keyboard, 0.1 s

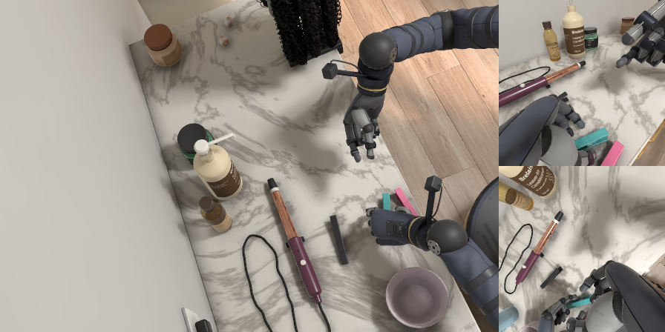R 0 1194 533, 9 38 -92, -46 84 30, 27, tips 15 17 124, 15 76 126, 7 43 74, -10 40 66, -21 39 60. L 41 1307 444, 2 86 52, 100 0 -4, 20, tips 15 -22 125, 15 -71 126, 6 -43 74, -10 -40 66, -21 -40 59. Camera 1338, -19 90 40, 98 20 0

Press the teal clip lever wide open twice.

L> f4 w1 x1
